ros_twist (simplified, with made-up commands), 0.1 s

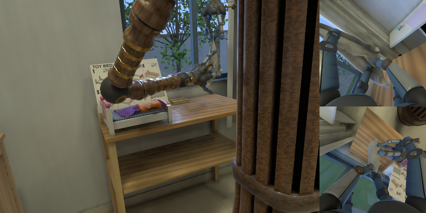R 659 -272 1191, 17 -4 -99, 22 98 0, 0, tips 0 -8 181, 116 0 177, -2 7 182, -115 0 177. L 649 -259 977, 36 -93 0, -93 -35 -14, 0, tips 0 9 181, 121 0 175, 0 -8 183, -122 0 174. Base. Camera -446 514 1144, 90 -34 -26, -37 -92 -8

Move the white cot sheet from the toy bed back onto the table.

right_twist: {linear: {x: 0.000, y: 0.000, z: 0.000}, angular: {x: 0.00, y: 0.00, z: 0.00}}
right_gripper: {position: 0.000}
right_thumb: {thumb_x: 0.000, thumb_y: 0.000, thumb_z: 0.000}
right_index: {index_x: 0.000, index_y: 0.000, index_z: 0.000}
right_middle: {middle_x: 0.000, middle_y: 0.000, middle_z: 0.000}
right_ring: {ring_x: 0.000, ring_y: 0.000, ring_z: 0.000}
left_twist: {linear: {x: 0.000, y: 0.000, z: 0.000}, angular: {x: 0.00, y: 0.00, z: 0.00}}
left_gripper: {position: 0.000}
left_thumb: {thumb_x: 0.000, thumb_y: 0.000, thumb_z: 0.000}
left_index: {index_x: 0.000, index_y: 0.000, index_z: 0.000}
left_middle: {middle_x: 0.000, middle_y: 0.013, middle_z: -0.003}
left_ring: {ring_x: 0.000, ring_y: 0.000, ring_z: 0.000}
cmd_vel: {linear: {x: 0.000, y: 0.000}, angular: {z: 0.00}}
